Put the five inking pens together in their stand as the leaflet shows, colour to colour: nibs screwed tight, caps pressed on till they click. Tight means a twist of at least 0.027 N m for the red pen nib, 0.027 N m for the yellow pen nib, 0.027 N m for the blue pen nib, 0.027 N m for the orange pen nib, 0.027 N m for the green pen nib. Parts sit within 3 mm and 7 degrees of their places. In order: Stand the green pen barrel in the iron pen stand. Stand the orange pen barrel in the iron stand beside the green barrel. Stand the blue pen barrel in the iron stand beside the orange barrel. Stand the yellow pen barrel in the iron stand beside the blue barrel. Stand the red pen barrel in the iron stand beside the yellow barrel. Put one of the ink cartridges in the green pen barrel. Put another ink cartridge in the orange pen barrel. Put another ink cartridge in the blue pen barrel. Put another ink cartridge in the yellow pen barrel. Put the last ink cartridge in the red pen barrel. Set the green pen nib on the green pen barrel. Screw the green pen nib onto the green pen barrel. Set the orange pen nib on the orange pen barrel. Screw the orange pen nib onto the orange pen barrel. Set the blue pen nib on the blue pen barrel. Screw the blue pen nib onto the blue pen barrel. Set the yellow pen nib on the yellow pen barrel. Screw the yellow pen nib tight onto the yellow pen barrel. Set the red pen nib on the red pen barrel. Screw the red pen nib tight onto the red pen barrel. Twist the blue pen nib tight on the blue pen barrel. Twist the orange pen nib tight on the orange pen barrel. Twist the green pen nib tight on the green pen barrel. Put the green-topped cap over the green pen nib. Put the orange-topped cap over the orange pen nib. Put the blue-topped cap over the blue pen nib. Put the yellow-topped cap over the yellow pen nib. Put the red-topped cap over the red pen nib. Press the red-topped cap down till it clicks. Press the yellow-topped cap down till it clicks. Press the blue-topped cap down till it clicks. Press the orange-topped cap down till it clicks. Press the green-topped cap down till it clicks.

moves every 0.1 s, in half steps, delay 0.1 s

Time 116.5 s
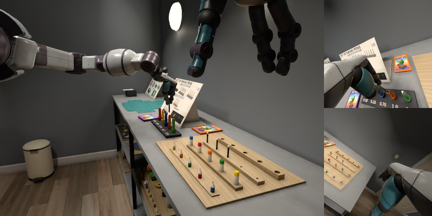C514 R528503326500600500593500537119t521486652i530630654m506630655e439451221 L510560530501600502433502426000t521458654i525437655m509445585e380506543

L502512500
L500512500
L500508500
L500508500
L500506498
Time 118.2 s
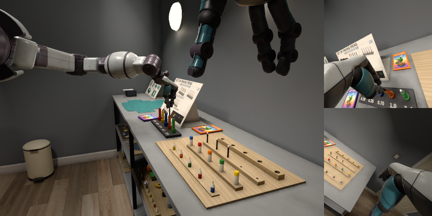C514 R528503326500600500593500537119t521486652i530630654m506630655e439451221 L510567530500600501433501426000t521458654i525437655m509445585e380509542

L500546500e502510498
L498546500
L500538500
L500520502
L500508500
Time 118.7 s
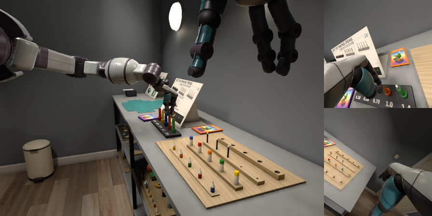C514 R529503326500600500593500537119t521486652i530630654m506630655e439451221 L510576530500600501433501426000t521458654i525437655m509445585e380512542

hold
hold
hold
Lt501497499
Lt501500500
Lt500501500i500499500
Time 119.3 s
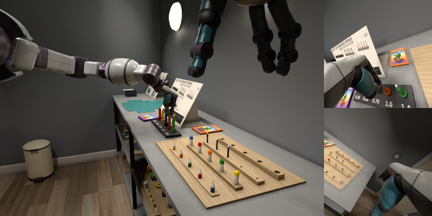C514 R529503326500600500593500537119t521486652i530630654m506630655e439451221 L510576530500600501433501426000t521460654i525437654m509446585e380512542

Li500498501
Lt500500499i499496501
hold
Lt500504500i498492502
Lt500507500i497481502m500500504
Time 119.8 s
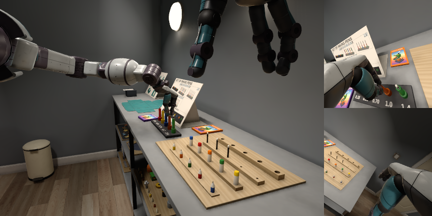C514 R529503326500600500593500537119t521486652i530630654m506630655e439451221 L510576530500600501433501426001t521462653i525436655m509446585e380512542

Lt501510500i498480500m500500506
Lt501506500i499488499m500500506
Lt500502500i500497499m500500503
Lt500498500m500500502
Lt500497500
Lt500497500
Lt500497500
